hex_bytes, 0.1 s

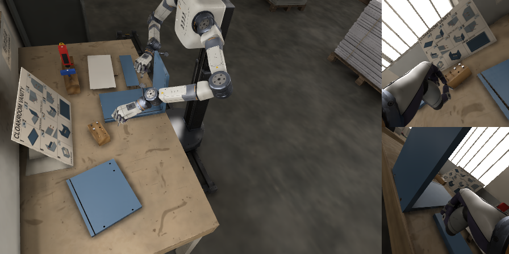R -153 973 1186, -18 88 -43, -33 -47 -82, 0, tips 21 44 80, 18 48 125, 6 44 75, -10 41 66, -23 39 60. L -205 930 767, -33 94 -9, 84 34 42, 0, tips 18 -36 106, 19 -55 107, 6 -44 67, -10 -42 60, -22 -40 54. Base. Camera 1888, 13 76 63, 99 -16 0

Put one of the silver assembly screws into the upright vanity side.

800800800800800800FFF8008008008008008008008008008008008008008008007DA8B07C986883283DFFF8057F27FB8008008008008007F28007FA7F3800800800800800800
